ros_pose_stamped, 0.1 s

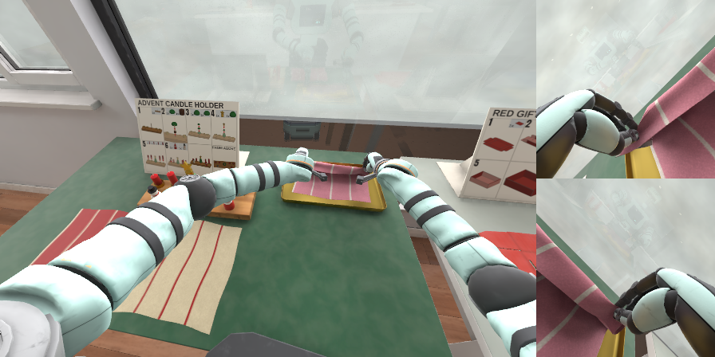R 745 -167 77, 39 4 -92, 92 9 39, 0, tips 14 38 102, 17 49 105, 3 47 104. L 722 61 77, 39 4 -92, -91 -9 -39, 0, tips 15 -38 102, 20 -48 104, 4 -48 105. Base. Head 15 38. Camera 156 22 586, 66 21 -72, 26 -97 -4
right_pose: {position: {x: 0.7455, y: -0.1671, z: 0.0767}, orientation: {x: 0.658, y: 0.726, z: 0.149, w: 0.134}}
right_gripper: {position: 0.0000}
right_thumb: {thumb_x: 0.0137, thumb_y: 0.0383, thumb_z: 0.1019}
right_index: {index_x: 0.0174, index_y: 0.0490, index_z: 0.1047}
right_middle: {middle_x: 0.0030, middle_y: 0.0465, middle_z: 0.1036}
left_pose: {position: {x: 0.7221, y: 0.0614, z: 0.0766}, orientation: {x: -0.727, y: 0.657, z: -0.135, w: 0.148}}
left_gripper: {position: 0.0000}
left_thumb: {thumb_x: 0.0151, thumb_y: -0.0378, thumb_z: 0.1022}
left_index: {index_x: 0.0197, index_y: -0.0483, index_z: 0.1045}
left_middle: {middle_x: 0.0037, middle_y: -0.0478, middle_z: 0.1048}
base: {forward: 0.0000, left: 0.0000, turn_left: 0.000}
head: {pan: 0.263, tilt: 0.662}

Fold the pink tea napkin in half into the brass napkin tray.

right_pose: {position: {x: 0.7361, y: -0.1683, z: 0.0714}, orientation: {x: 0.662, y: 0.731, z: 0.123, w: 0.111}}
right_thumb: {thumb_x: 0.0157, thumb_y: 0.0560, thumb_z: 0.0928}
right_index: {index_x: 0.0164, index_y: 0.0337, index_z: 0.0982}
right_middle: {middle_x: 0.0038, middle_y: 0.0415, middle_z: 0.1015}
left_pose: {position: {x: 0.7125, y: 0.0608, z: 0.0703}, orientation: {x: -0.732, y: 0.661, z: -0.109, w: 0.121}}
left_thumb: {thumb_x: 0.0160, thumb_y: -0.0564, thumb_z: 0.0925}
left_index: {index_x: 0.0169, index_y: -0.0337, index_z: 0.0984}
left_middle: {middle_x: 0.0038, middle_y: -0.0408, middle_z: 0.1014}
base: {forward: 0.0001, left: 0.0000, turn_left: 0.000}
head: {pan: 0.265, tilt: 0.662}
